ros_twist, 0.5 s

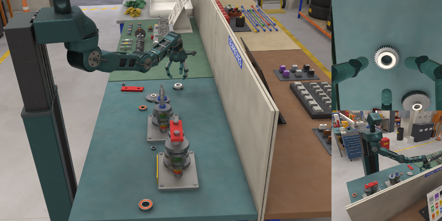R 530 463 83, -1 0 -100, -48 -88 0, 66, tips 0 -42 152, 36 21 152, -36 21 152. Base. Camera 201 -1336 914, 12 86 -50, 99 -16 -4

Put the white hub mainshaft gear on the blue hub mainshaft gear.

twist: {linear: {x: 0.000, y: 0.001, z: -0.044}, angular: {x: 0.00, y: 0.00, z: 0.00}}
gripper: {position: 0.067}
thumb: {thumb_x: 0.000, thumb_y: 0.000, thumb_z: 0.000}
index: {index_x: 0.000, index_y: 0.000, index_z: 0.000}
middle: {middle_x: 0.000, middle_y: 0.000, middle_z: 0.000}
cmd_vel: {linear: {x: 0.000, y: 0.000}, angular: {z: 0.000}}
